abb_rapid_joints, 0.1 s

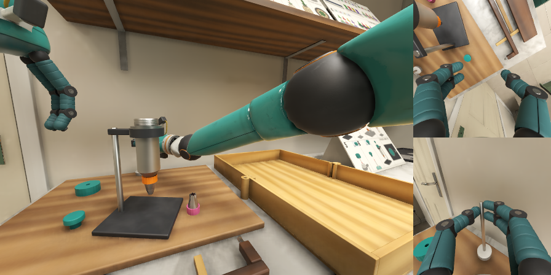R joints 90 13 -97 33 75 24 116, 744 131 142, 67 75 0, 75 -67 0, 4, tips 0 -11 145, 12 10 146, -12 10 146. L joints 119 72 -91 109 114 -85 29, 427 198 220, 0 -1 -100, -87 49 0, 68, tips 0 43 146, 12 -42 147, -12 -41 147. Torso joints 473. Base. Head -10 8. Camera 199 -16 225, 98 -17 -14, -17 -99 0
T_ROB_R: MoveAbsJ [90.5,13.3,-96.5,33.4,75.1,24.4,115.7], vmax, fine, tool0;
T_ROB_R: g_MoveTo 3.6;
T_ROB_R: Set_thumb [0.0,-11.1,144.7];
T_ROB_R: Set_index [11.5,9.6,146.1];
T_ROB_R: Set_middle [-11.5,9.7,146.2];
T_ROB_L: MoveAbsJ [118.9,72.0,-91.1,108.5,114.2,-85.2,29.1], vmax, fine, tool0;
T_ROB_L: g_MoveTo 67.6;
T_ROB_L: Set_thumb [0.0,43.2,145.6];
T_ROB_L: Set_index [11.5,-41.6,147.0];
T_ROB_L: Set_middle [-11.5,-41.5,146.8];
Set_torso [472.9];
Set_base [0.0,0.0,0.0];
Set_head [-9.9,8.0];

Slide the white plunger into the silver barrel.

T_ROB_R: MoveAbsJ [90.8,13.7,-96.0,34.2,75.3,23.8,115.2], vmax, fine, tool0;
T_ROB_R: g_MoveTo 0.0;
T_ROB_R: Set_thumb [0.0,-3.3,141.4];
T_ROB_R: Set_index [11.5,4.5,143.8];
T_ROB_R: Set_middle [-11.5,4.5,143.8];
T_ROB_L: g_MoveTo 67.9;
T_ROB_L: Set_thumb [0.0,43.5,145.6];
T_ROB_L: Set_index [11.5,-41.8,147.0];
T_ROB_L: Set_middle [-11.5,-41.8,146.9];
